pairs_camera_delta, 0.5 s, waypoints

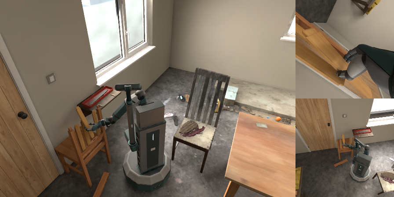R -560 256 1718, -95 -10 31, -31 56 -77, 37, tips 15 20 124, 21 73 125, 4 73 125. Base. Camera 2070, -1 -81 -58

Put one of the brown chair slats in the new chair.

position x=+0 y=+52 z=+135 rotation rx=+5.3 ry=-0.6 rz=+14.7 grip=-15 thumb thumb_x=+3 thumb_y=+40 thumb_z=-15 index index_x=-1 index_y=-28 index_z=-9 middle middle_x=+0 middle_y=-15 middle_z=-5 | base forward=+0 left=+0 turn_left=+0.0
